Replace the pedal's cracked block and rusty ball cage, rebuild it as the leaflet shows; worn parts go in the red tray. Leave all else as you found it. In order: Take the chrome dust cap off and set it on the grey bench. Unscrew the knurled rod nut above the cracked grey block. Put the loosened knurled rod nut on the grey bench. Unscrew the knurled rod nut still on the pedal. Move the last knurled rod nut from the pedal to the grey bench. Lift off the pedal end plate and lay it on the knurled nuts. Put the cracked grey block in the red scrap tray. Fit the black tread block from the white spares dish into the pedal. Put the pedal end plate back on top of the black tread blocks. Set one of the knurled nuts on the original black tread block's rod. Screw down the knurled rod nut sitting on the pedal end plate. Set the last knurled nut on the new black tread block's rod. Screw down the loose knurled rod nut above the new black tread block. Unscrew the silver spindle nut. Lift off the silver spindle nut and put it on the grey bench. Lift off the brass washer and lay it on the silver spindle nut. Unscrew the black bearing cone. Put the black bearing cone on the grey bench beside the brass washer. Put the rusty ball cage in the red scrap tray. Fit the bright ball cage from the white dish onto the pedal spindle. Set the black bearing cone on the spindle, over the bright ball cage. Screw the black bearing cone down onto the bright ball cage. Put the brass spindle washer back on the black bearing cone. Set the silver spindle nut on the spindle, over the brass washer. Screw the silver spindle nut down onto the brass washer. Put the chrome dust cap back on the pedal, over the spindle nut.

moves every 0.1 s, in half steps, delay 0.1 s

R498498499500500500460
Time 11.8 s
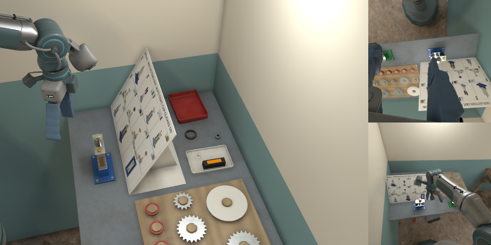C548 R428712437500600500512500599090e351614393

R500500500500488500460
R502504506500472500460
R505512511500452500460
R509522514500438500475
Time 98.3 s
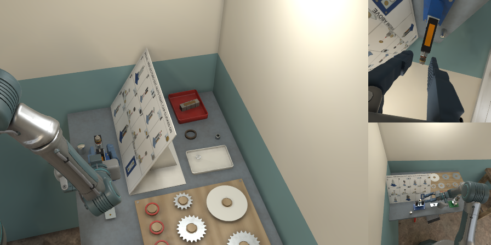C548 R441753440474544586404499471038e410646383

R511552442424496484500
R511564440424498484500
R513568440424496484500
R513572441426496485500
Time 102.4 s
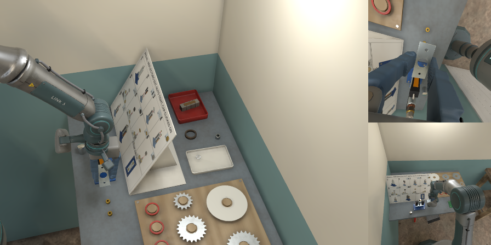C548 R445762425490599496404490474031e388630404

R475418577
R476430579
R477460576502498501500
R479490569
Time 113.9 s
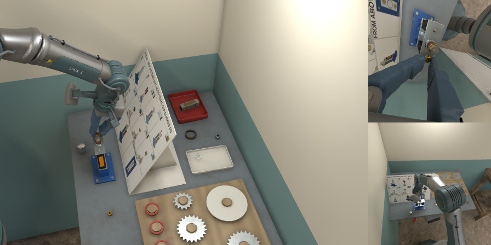C548 R437755461467594503409469473012e393638419

R498504499500500500508
hold
hold
hold
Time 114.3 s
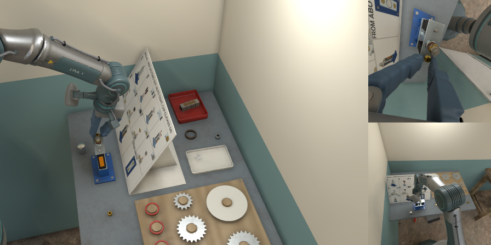C548 R437756461467594503409469473020e393639419

hold
R498490499
R495484497
R495486497
hold
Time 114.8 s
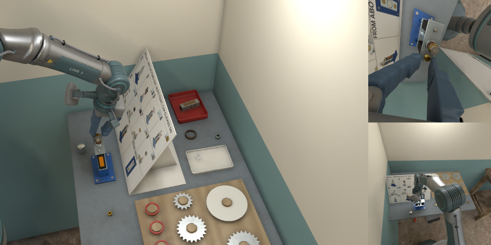C548 R437754461467594503409469473020e392638418

hold
hold
R496498495499508490518
R497498490499516482500
R496498487496524474500
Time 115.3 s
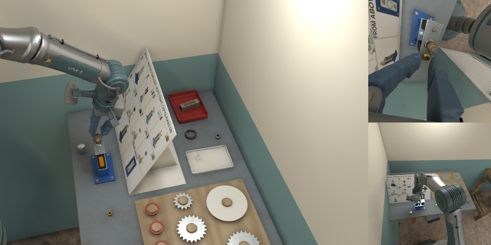C548 R437754460471596504407473476020e389635417

R497500484493526471500
R495500485493526471500
R496498487492522473500
R498504488494518479500
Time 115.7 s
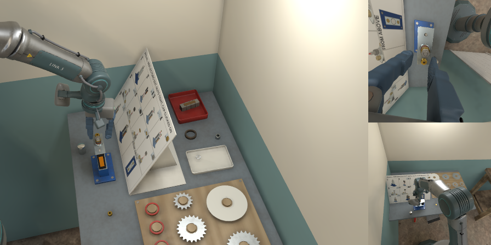C548 R436755458491600503401491494038e381629415

R503508491493512485500
R511506488498506492500
R519500492
R515498521
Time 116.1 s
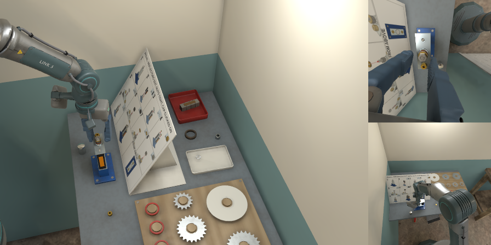C548 R438756456500600500400500502038e380629415

R511498551
R503498551
R496496522
R492496475
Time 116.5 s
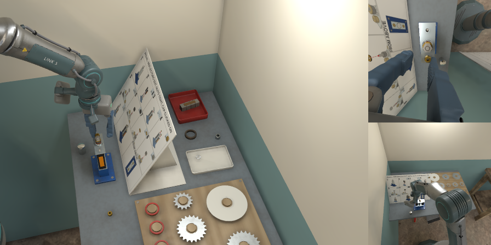C548 R438757462499600500400499502038e382631419

R492496442
R501494448
R509496483
R511498530
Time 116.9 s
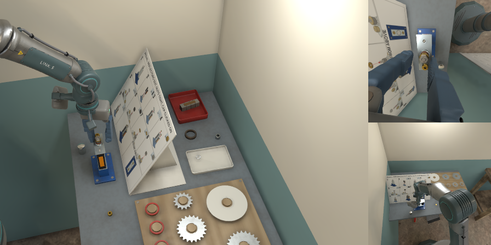C548 R438756455500600501400500502038e380628415

R510498560
R504498555
R496498522
R492496475
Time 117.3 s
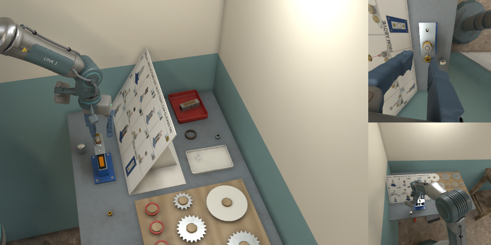C548 R438757463499600500400499502038e381631419

R492496442
R501496449
R510496484
R512498532
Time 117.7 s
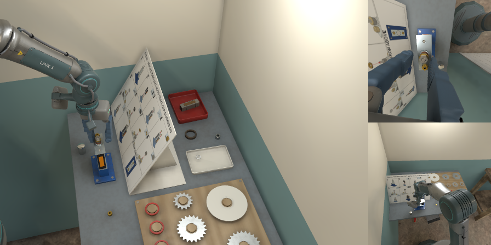C548 R438756455500600501400500502038e380628415

R510498560
R504498553
R496498522
R492496475
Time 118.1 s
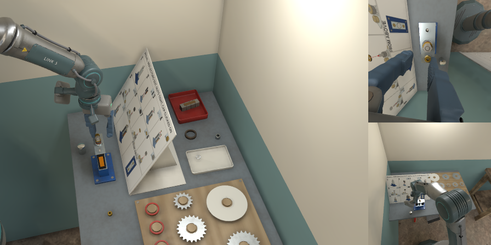C548 R438757463499600500400499502038e381631419

R493496444
R502496451
R510496484
R511498530
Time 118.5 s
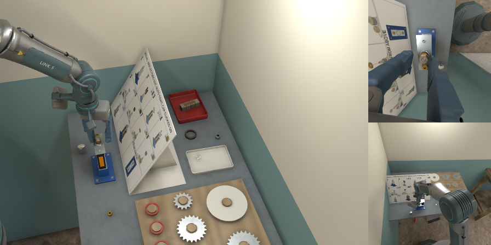C548 R438756455500600501400500502038e381629415

R510498560
R504498555
R497496524
R492496475
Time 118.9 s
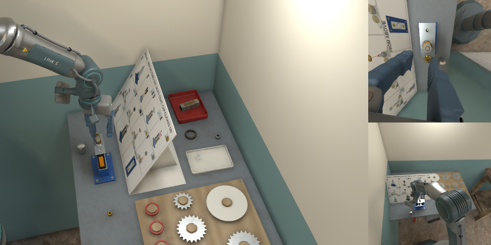C548 R438757462498600500400498502038e382631419

R493496444
R501496449
R510496484
R511498530
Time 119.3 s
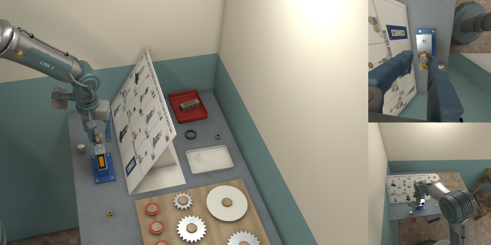C548 R438756455500600501400500502038e381629415

R510498560
R504498555
R494498523
R492496475
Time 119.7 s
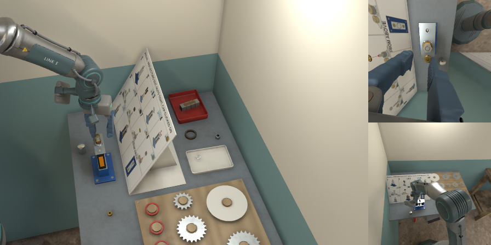C548 R438756462499600500400499502038e382631419

R493496444
R502496451
R510498484
R511498530
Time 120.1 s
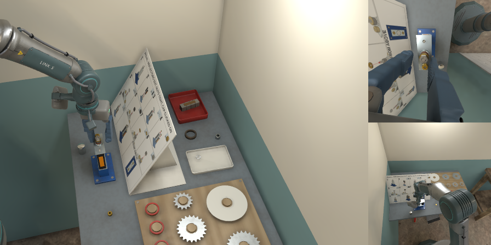C548 R438756455500600501400500502038e381629415

R510498560
R504498555
R496498522
R492496475
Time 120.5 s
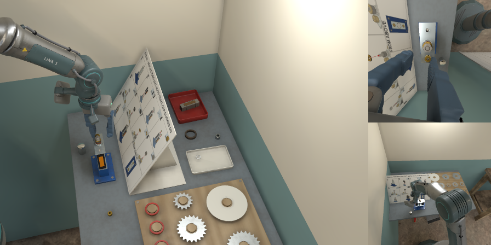C548 R438757462499600500400499502038e382631419

R491496442
R493494450
hold
hold
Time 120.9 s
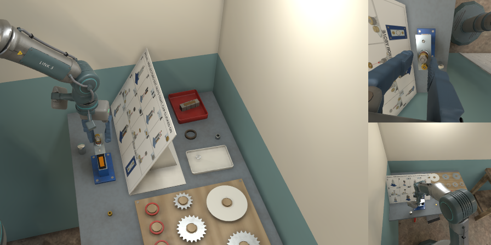C548 R438756455500600501400500502038e380628415

hold
R506498500498500501500
R514500504
R512500532
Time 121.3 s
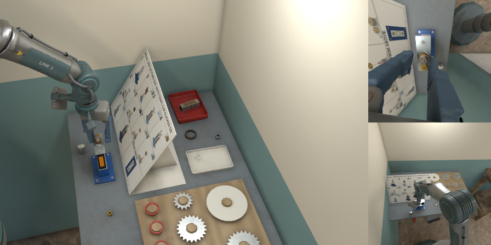C548 R438756455500600500400500502038e380629415

R511500557
R504500553
R496500526503502495500
R493496477
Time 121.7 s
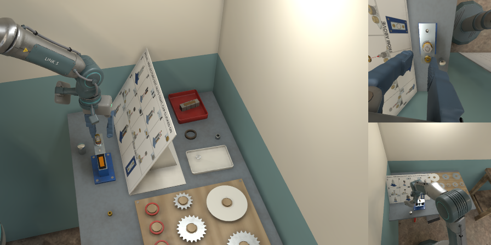C548 R438757462499600499400499502038e382631419

R493496444
R503494449
R513496481
R515498514
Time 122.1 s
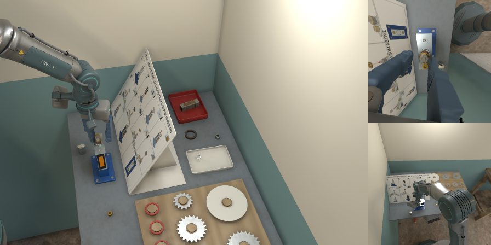C548 R438757456500600500400500503038e380629415

R514498531
R515498543
R512498546
R504498534
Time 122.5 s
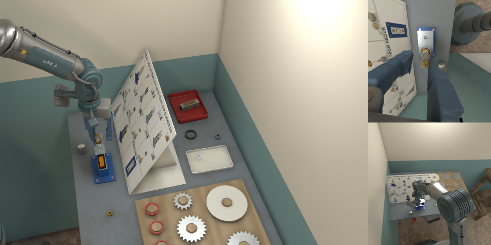C548 R438757459498600498400498502038e382631418

R496496516
R492496481
R494496452
R502496453
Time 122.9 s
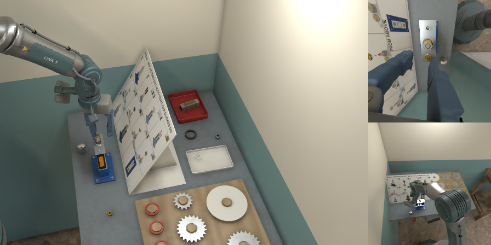C548 R438757461500600500400500503038e381630418

R512496479
R513498509
R513498523
R514498533
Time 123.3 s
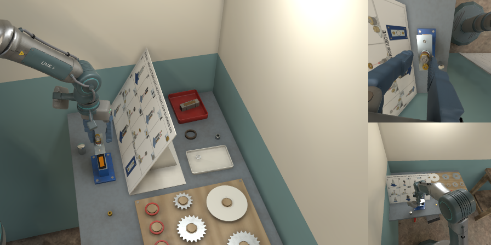C548 R438757456499600500400499502038e381629416

R514498538
R515498529
R514496519
hold
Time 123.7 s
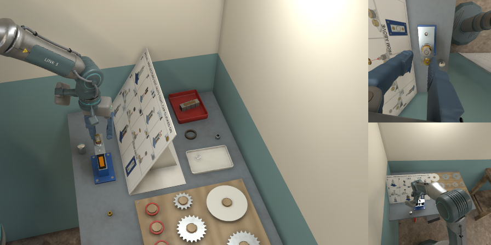C548 R438757460498600498400498503038e382631419

hold
R502496508
R494494508
R489484505
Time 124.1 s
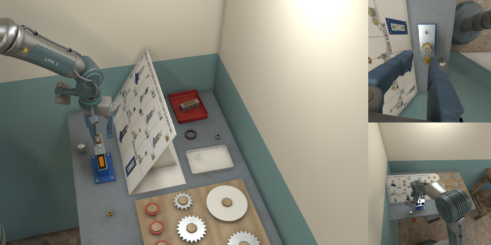C548 R438757461499600499400499503038e381631419

R489470499501498498481
R494448487500498500500
R502436472499496504500
R513448440495490512500
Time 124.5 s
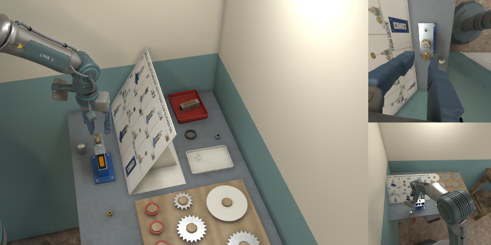C548 R437752461500600500400500502026e378628416

R522476409493486517500
R526510394491484519500
R525534392491484517500
R523552397490484516500
